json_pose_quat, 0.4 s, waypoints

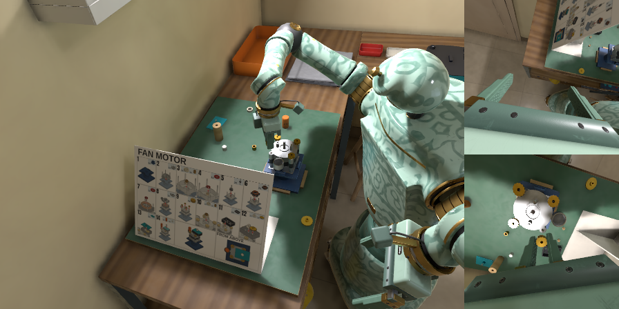R 468 -145 1025, 0 -1 -100, 3 100 -1, 20. L 401 340 1135, 43 -26 -86, -50 -87 1, 110. Base. Camera 617 565 1728, -3 -70 -72, -98 15 -11
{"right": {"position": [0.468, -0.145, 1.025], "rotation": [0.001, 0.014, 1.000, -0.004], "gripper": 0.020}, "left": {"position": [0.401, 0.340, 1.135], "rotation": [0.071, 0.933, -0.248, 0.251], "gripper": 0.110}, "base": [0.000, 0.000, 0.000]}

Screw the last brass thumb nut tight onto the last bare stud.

{"right": {"position": [0.463, -0.141, 0.997], "rotation": [0.000, 0.014, 1.000, -0.003], "gripper": 0.000}}
